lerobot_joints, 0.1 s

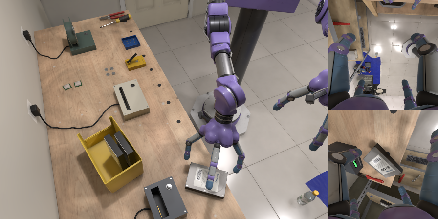R joints 61 -10 38 13 -84 -53, 900 -144 964, 48 -4 -87, 8 100 0, 162, tips 0 -91 179, 146 0 157, 0 91 179, -146 0 158. L joints 84 -10 30 115 152 -153, 780 132 1177, 0 2 -100, -15 -99 -2, 195, tips 0 110 179, 110 0 179, 0 -110 179, -110 0 179. Camera 1273 -240 1787, -57 -12 -81, -20 98 -1
{"right_j1.pos": 61.1, "right_j2.pos": -10.0, "right_j3.pos": 37.6, "right_j4.pos": 12.9, "right_j5.pos": -83.8, "right_j6.pos": -52.6, "right_grip.pos": 83, "right_thumb_x.pos": 0.0, "right_thumb_y.pos": -90.7, "right_thumb_z.pos": 178.9, "right_index_x.pos": 145.8, "right_index_y.pos": 0.0, "right_index_z.pos": 157.4, "right_middle_x.pos": 0.0, "right_middle_y.pos": 90.8, "right_middle_z.pos": 178.8, "right_ring_x.pos": -145.6, "right_ring_y.pos": 0.0, "right_ring_z.pos": 157.8, "left_j1.pos": 84.1, "left_j2.pos": -10.3, "left_j3.pos": 29.8, "left_j4.pos": 114.5, "left_j5.pos": 151.7, "left_j6.pos": -152.7, "left_grip.pos": 100, "left_thumb_x.pos": 0.0, "left_thumb_y.pos": 109.8, "left_thumb_z.pos": 178.8, "left_index_x.pos": 109.9, "left_index_y.pos": 0.0, "left_index_z.pos": 178.8, "left_middle_x.pos": 0.0, "left_middle_y.pos": -109.9, "left_middle_z.pos": 178.8, "left_ring_x.pos": -109.9, "left_ring_y.pos": 0.0, "left_ring_z.pos": 178.8}

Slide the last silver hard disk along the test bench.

{"right_j1.pos": 61.0, "right_j2.pos": -10.0, "right_j3.pos": 37.0, "right_j4.pos": 12.7, "right_j5.pos": -83.1, "right_j6.pos": -52.8, "right_grip.pos": 83, "right_thumb_x.pos": 0.0, "right_thumb_y.pos": -90.9, "right_thumb_z.pos": 178.8, "right_index_x.pos": 145.9, "right_index_y.pos": 0.0, "right_index_z.pos": 157.4, "right_middle_x.pos": 0.0, "right_middle_y.pos": 90.8, "right_middle_z.pos": 179.3, "right_ring_x.pos": -145.8, "right_ring_y.pos": 0.0, "right_ring_z.pos": 157.6, "left_j1.pos": 84.2, "left_j2.pos": -10.3, "left_j3.pos": 29.7, "left_j4.pos": 114.6, "left_j5.pos": 151.6, "left_j6.pos": -152.7, "left_grip.pos": 100, "left_thumb_x.pos": 0.0, "left_thumb_y.pos": 109.8, "left_thumb_z.pos": 178.8, "left_index_x.pos": 109.9, "left_index_y.pos": 0.0, "left_index_z.pos": 178.8, "left_middle_x.pos": 0.0, "left_middle_y.pos": -109.9, "left_middle_z.pos": 178.8, "left_ring_x.pos": -109.9, "left_ring_y.pos": 0.0, "left_ring_z.pos": 178.8}
